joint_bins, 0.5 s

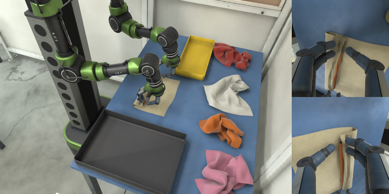R joints -12 -4 111 -3 -90 -168, 408 -147 37, -37 1 -93, -93 0 37, 20, tips 0 -19 146, 12 18 147, -12 18 147. L joints -24 2 105 -7 -91 -157, 416 60 37, -38 0 -93, 93 0 -38, 20, tips 0 19 145, 12 -18 146, -12 -17 146. Torso joints 638. Base. Camera 672 -813 892, -24 61 -75, 93 37 0

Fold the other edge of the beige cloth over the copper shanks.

128 130 126 128 128 128 45 128 129 128 128 127 128 128 127 128 129 130 126 128 128 127 44 128 127 129 128 129 128 128 128 128 128 128 128 128
